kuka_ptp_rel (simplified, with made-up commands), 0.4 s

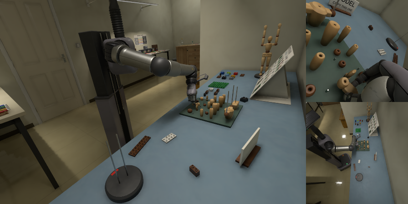R joints 73 25 83 85 -120 -109 168, 489 -118 761, 14 -3 -99, -23 -97 0, 5, tips 12 27 105, 13 52 105, 5 37 54, -9 34 49. Torso joints 727. Base. Camera 432 -921 1143, -22 89 -40, 98 19 -12

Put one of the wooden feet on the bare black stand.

PTP_REL {A1 0.20, A2 0.12, A3 0.05, A4 0.16, A5 0.13, A6 -0.13, A7 -0.06}
GRIP(0.0)
SET_middle({middle_x 0.1, middle_y 1.0, middle_z -0.8})
SET_ring({ring_x 0.0, ring_y 0.9, ring_z -0.8})
